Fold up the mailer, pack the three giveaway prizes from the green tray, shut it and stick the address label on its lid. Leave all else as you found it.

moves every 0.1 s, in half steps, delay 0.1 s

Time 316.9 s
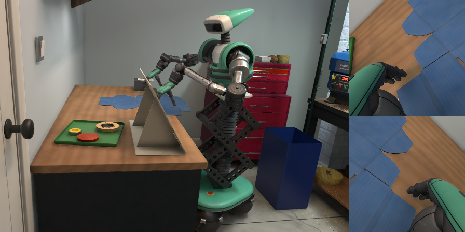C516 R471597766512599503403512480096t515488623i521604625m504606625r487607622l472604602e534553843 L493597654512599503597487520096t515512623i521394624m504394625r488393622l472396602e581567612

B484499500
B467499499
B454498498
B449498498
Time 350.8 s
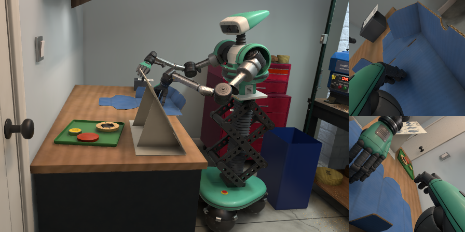C516 R454579736466587465507466406096t515464607i521629607m504629609r487625607l469621588e535566813 L487605703485599498527502404096t515513622i521394624m504394625r488393622l472396602e571573644

hold
Rr500502499
R516496499507500496500t500505505i500495505m500494505r500495505l502493508 L503502489503498497500
R548488499519500491500t500511509i500489509m500489509r500489510l503490511 L507464472506494497500
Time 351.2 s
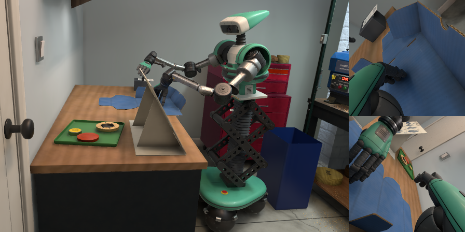C516 R455579736466588467507467406096t515465607i521629608m504629609r488630605l469624585e535566813 L487605702486599498527502404096t515511622i521394624m504394625r488393622l472396602e571573644

R574484495529500487500t500511509i500488510m500488510r500488510l502489511 L508442455510484499500m501503501
R588486484532498484500t500509507i500487510m500488509r500488509l501489509 L510446442513472502500t499502501m500499500
R585494465529496484500t500506504i500487508m500487508r500487508l500489508 L511470438515466502500t497503501m500497500
R573506447523494484500i500491505m500492505r500489506l500495504e483484478 L507482439517462501500m500497499
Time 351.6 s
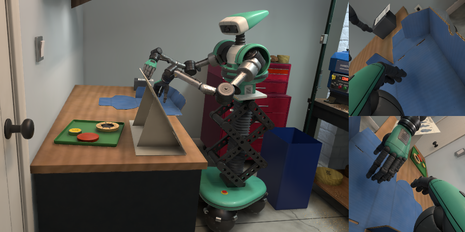C516 R471577733476596485505486401096t515477617i521613621m504613622r488614618l472609599e535563817 L489596692485599504543510410096t517512623i521394624m504395626r487393622l472396602e577572636

R561522433518490484500t500504502i500493503m500494503r500494503l500496503 L505490444517462501500t498501500
R553534430515488486500t500505503m500496502r500497502 L507492445517462501500
R538552444510492491500t500508504m500497501 L511494447515464502500e558500466
R520574468506496495500t500507501i500493502m500496500 L515496445515464505500
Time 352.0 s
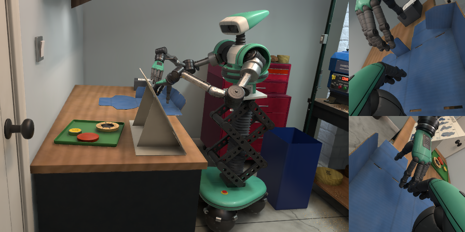C516 R483584720485599495511497401096t515484621i521607624m504607625r488608622l472605602e532563808 L490594680482598512565521427096t515512623i521394624m504393625r487393622l472396602e589573629

R505592490t500501500i500499500m501500500 L519498447515464505500
R500598500t500505502i500499501m500499501 L526498449515462505500
R499582501t500500501i500503499m500502500 L530498450514462506500
R501556501 L535500455514462509500
